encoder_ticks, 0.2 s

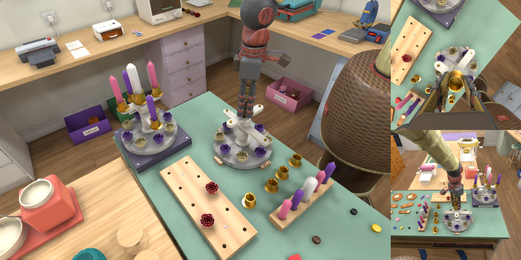R joints -28 11 33 97 -1 38 29, 500 247 189, 1 0 -100, -1 -100 0, 35. Torso joints 279. Camera 468 812 639, 25 -67 -70, -96 -28 -7
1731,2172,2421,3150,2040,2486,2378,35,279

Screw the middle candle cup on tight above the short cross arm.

1731,2175,2420,3148,2044,2492,2687,26,279
